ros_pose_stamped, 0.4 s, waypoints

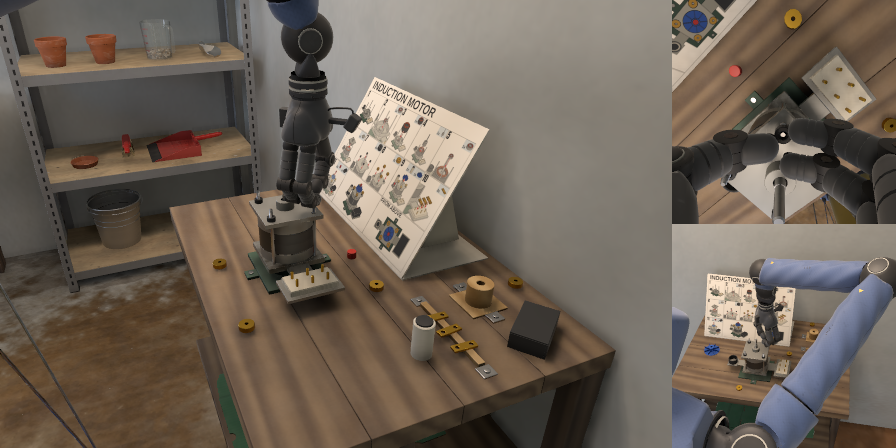R 700 -88 153, 0 0 -100, -65 -76 0, 4, tips 0 -16 159, 15 13 161, -15 8 159. Base. Camera 481 -882 542, 28 84 -47, 95 -31 0
pose: {position: {x: 0.7000, y: -0.0881, z: 0.1531}, orientation: {x: -0.938, y: 0.347, z: 0.000, w: 0.002}}
gripper: {position: 0.0035}
thumb: {thumb_x: 0.0000, thumb_y: -0.0159, thumb_z: 0.1590}
index: {index_x: 0.0152, index_y: 0.0127, index_z: 0.1612}
middle: {middle_x: -0.0152, middle_y: 0.0076, middle_z: 0.1594}
base: {forward: 0.0000, left: 0.0000, turn_left: 0.000}

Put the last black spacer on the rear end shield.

pose: {position: {x: 0.7004, y: -0.0880, z: 0.1439}, orientation: {x: -0.938, y: 0.347, z: 0.000, w: 0.002}}
gripper: {position: 0.0000}
thumb: {thumb_x: 0.0000, thumb_y: -0.0128, thumb_z: 0.1573}
index: {index_x: 0.0152, index_y: 0.0068, index_z: 0.1582}
middle: {middle_x: -0.0152, middle_y: 0.0075, middle_z: 0.1594}
base: {forward: 0.0000, left: -0.0001, turn_left: 0.000}
